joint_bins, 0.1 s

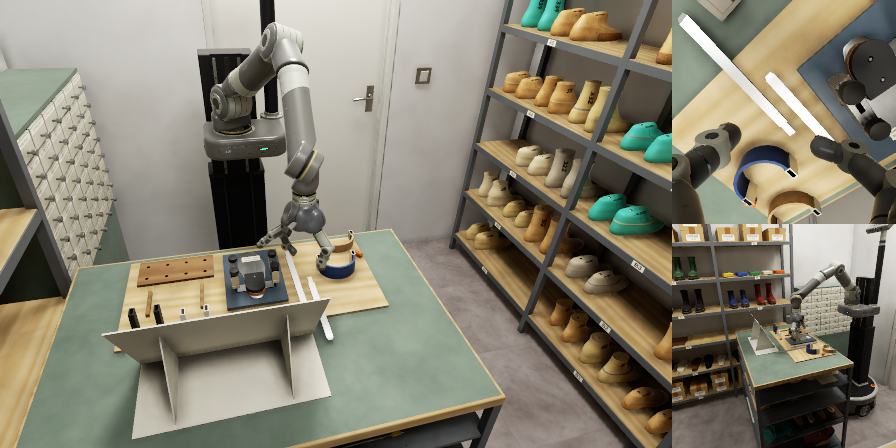R joints -29 48 -27 83 7 63 112, 681 126 141, 0 0 -100, -69 -72 0, 67, tips 0 -55 176, 30 125 156, 0 35 163, -30 122 159. Torso joints 862. Base. Camera 1594 -71 858, -80 25 -55, 27 96 4

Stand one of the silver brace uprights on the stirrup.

132 130 132 121 124 132 115 81 128 132 122 128 128 128 128 126 127 128 128 128 128 128 128 128
